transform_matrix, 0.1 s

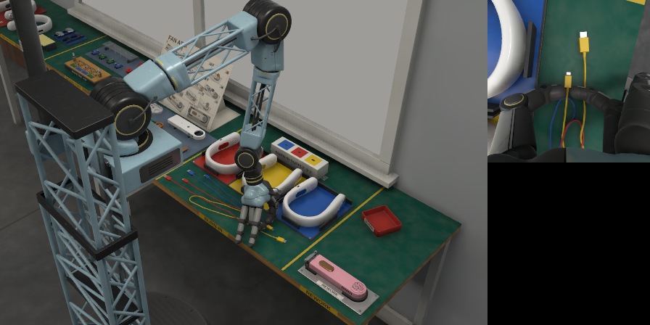R 463 -183 2, 0 -34 -94, -99 -15 6, 5, tips 0 -17 158, 30 119 162, 0 11 160, -30 119 162. Base. Camera -637 -1230 1489, 54 57 -62, 73 -68 0
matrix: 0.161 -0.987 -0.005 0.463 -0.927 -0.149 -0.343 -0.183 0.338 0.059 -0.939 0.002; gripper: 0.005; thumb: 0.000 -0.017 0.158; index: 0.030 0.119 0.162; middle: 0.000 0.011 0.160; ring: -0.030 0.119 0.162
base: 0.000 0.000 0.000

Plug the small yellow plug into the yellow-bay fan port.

matrix: 0.161 -0.987 -0.005 0.463 -0.927 -0.149 -0.343 -0.182 0.338 0.060 -0.939 0.002; gripper: 0.000; thumb: 0.000 -0.013 0.156; index: 0.030 0.113 0.167; middle: 0.000 0.006 0.157; ring: -0.030 0.113 0.167
